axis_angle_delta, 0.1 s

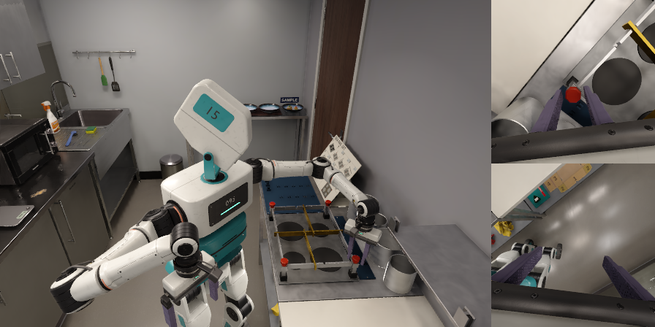R 330 -330 310, 0 0 -100, 0 -100 0, 128. L 521 350 109, 0 0 -100, -100 -7 0, 45. Base. Camera 781 -631 1046, -58 66 -47, 75 66 -1

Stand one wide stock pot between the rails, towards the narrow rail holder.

left position: 0.0 0.0 0.7; rotation: -0.16 0.11 -0.98 0.1
base: 0.0 0.0 0.0
